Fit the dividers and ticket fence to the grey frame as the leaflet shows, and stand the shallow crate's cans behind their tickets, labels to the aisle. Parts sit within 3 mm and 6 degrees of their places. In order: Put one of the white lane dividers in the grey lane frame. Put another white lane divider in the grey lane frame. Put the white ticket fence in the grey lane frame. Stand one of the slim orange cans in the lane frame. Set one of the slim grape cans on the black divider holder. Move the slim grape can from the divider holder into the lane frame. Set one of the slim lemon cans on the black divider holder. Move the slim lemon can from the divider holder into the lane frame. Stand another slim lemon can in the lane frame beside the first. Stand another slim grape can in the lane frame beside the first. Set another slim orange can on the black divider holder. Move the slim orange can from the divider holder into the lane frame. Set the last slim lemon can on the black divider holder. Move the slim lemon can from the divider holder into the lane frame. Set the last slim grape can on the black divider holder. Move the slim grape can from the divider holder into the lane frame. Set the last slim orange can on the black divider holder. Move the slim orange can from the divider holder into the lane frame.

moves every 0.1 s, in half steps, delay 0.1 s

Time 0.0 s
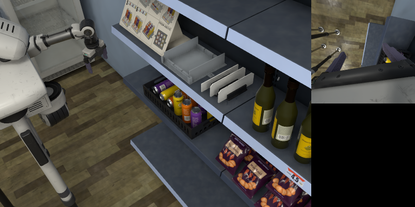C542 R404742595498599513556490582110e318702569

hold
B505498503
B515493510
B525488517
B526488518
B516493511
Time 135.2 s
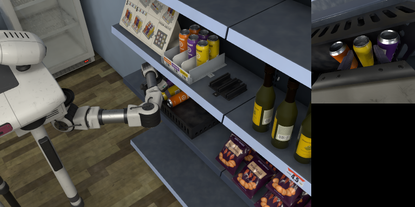C542 R485802598529594518445500584062e469741498

hold
R512506508
R523514515
R529518518
R529516518
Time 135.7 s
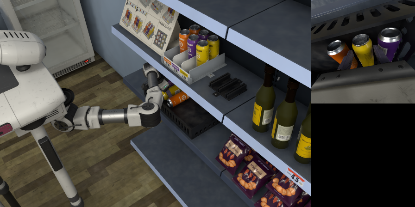C542 R487803599528594518446500584062e469742499

R525512516e500514522
R522512514500500500460
R513508509500500500460
R505502503500500500460
hold
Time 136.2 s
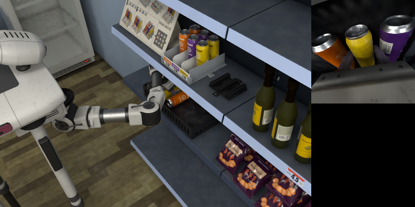C542 R493807603528594518445500584062e469745503

R500500500500500500460
R500500500500500500490
R500498500500500500490
R498488499501500498490
R498478499505502496500
R498472496512502489500
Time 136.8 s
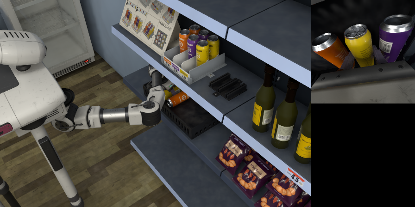C542 R493806603529594519446500584052e469745503

R493472496521504483500
R491468492529506478500
R490462489532508476500
R491452480533510478500
R492440471534512484500e486518434
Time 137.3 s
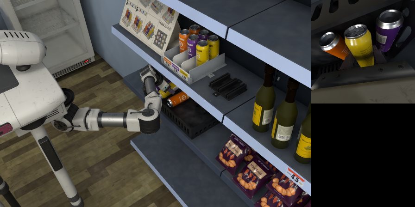C542 R492797601546581536450490586052e468744492

R493428460533516490500
R493422448531520496500
R486420436528522504500
R480424425526522512500
R474428414525524516500
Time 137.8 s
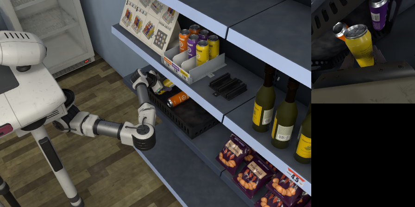C542 R489778587557567548464467587052e463747472

R474432407525526521500e455514416
R475436405527526525500
R480440406528528527500
R486442408529532528500
R492442409531534530500
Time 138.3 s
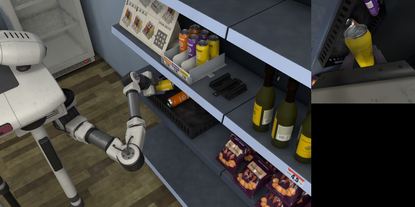C542 R482761563556566551495442581052e451750449

R498444411533536531500
R504444412534538529500
R508446417536540526500
R512448422538540522500
R517448430539542518500
